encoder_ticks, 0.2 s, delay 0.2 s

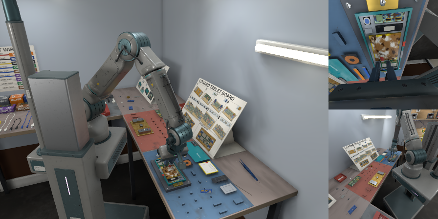R joints 108 37 -7 113 25 56 -162, -38 -375 35, 41 23 -88, -47 88 1, 16. Torso joints 490. Base. Camera -817 -455 636, 90 12 -41, 12 -99 0
3279,2473,1965,3336,2333,2685,204,16,490,0,0,2048

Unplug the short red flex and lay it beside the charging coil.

3280,2478,1966,3334,2334,2682,202,16,490,0,0,2048
